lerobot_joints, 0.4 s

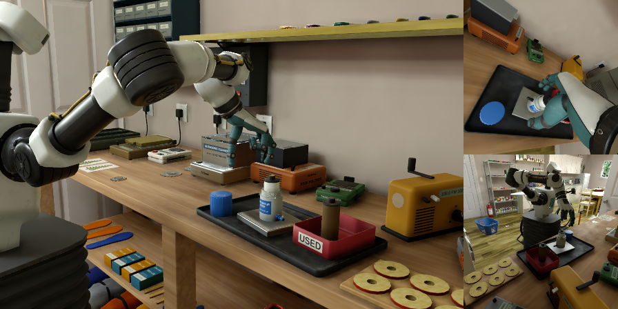R joints 12 123 105 -86 61 -128, 450 -413 1065, 0 0 -100, 86 -52 0, 77, tips 15 1 124, 23 93 126, 7 93 125, -10 41 65, -21 39 59. Torso joints 229. Base. Camera -410 -965 1307, 80 56 -22, 58 -82 1
{"j1.pos": 12.3, "j2.pos": 123.2, "j3.pos": 104.8, "j4.pos": -85.6, "j5.pos": 60.9, "j6.pos": -128.1, "grip.pos": 80, "thumb_x.pos": 14.8, "thumb_y.pos": 0.5, "thumb_z.pos": 124.4, "index_x.pos": 23.4, "index_y.pos": 92.7, "index_z.pos": 125.5, "middle_x.pos": 6.7, "middle_y.pos": 92.5, "middle_z.pos": 125.2, "ring_x.pos": -10.2, "ring_y.pos": 41.1, "ring_z.pos": 64.8, "little_x.pos": -21.1, "little_y.pos": 38.6, "little_z.pos": 58.8, "t1.pos": 229.3, "forward.pos": 0.0, "left.pos": 0.0, "turn_left.pos": 0.0}

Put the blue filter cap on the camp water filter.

{"j1.pos": 7.2, "j2.pos": 132.0, "j3.pos": 114.5, "j4.pos": -83.1, "j5.pos": 48.3, "j6.pos": -122.1, "grip.pos": 80, "thumb_x.pos": 14.9, "thumb_y.pos": 1.3, "thumb_z.pos": 124.4, "index_x.pos": 23.5, "index_y.pos": 92.0, "index_z.pos": 125.9, "middle_x.pos": 6.6, "middle_y.pos": 92.2, "middle_z.pos": 125.3, "ring_x.pos": -10.3, "ring_y.pos": 40.6, "ring_z.pos": 65.0, "little_x.pos": -20.6, "little_y.pos": 38.6, "little_z.pos": 59.0, "t1.pos": 229.3, "forward.pos": 0.1, "left.pos": 0.0, "turn_left.pos": 0.0}
